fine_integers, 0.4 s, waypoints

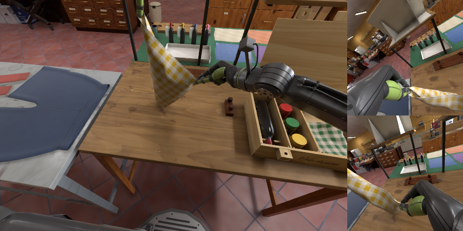R 536 -19 214, 7 82 -57, 100 -9 -1, 0, tips 15 39 125, 16 52 126, 6 45 63, -10 43 56, -22 41 51. L 562 167 404, 10 7 -99, -94 -33 -12, 0, tips 13 -40 125, 17 -51 126, 6 -45 63, -10 -43 56, -22 -42 51. Base. Head 8 50. Camera 99 10 534, 63 9 -77, 14 -99 0
53585,-1923,21428,-17328,-15717,-8959,0,1452,3939,12529,1645,5205,12578,648,4510,6264,-967,4274,5602,-2181,4142,5116,56171,16710,40353,-24698,17414,-587,0,1325,-3963,12525,1661,-5146,12563,650,-4496,6252,-1040,-4258,5601,-2185,-4186,5095,0,0,0,1410,8732

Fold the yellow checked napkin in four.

53577,-3734,24008,-18672,-17369,-7324,0,1696,5874,11802,2009,3351,11798,651,4435,6275,-975,4297,5585,-2148,4143,5117,56150,17870,38002,-25994,18193,-3478,0,1674,-5931,11791,2042,-3335,11786,651,-4470,6312,-1061,-4265,5592,-2116,-4105,5155,-2,0,-1,1421,8731
